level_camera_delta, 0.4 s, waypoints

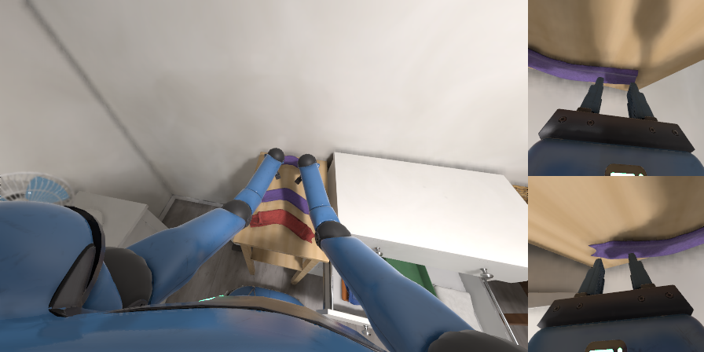R 245 715 622, 30 78 55, -88 0 47, 44. L 48 715 675, -1 78 63, -100 -1 -1, 44. Base. Head 11 52. Camera 1054, 0 78 62, 100 0 0

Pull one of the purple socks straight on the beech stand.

R506520519500500500500 L502521519500500499500 B500500500
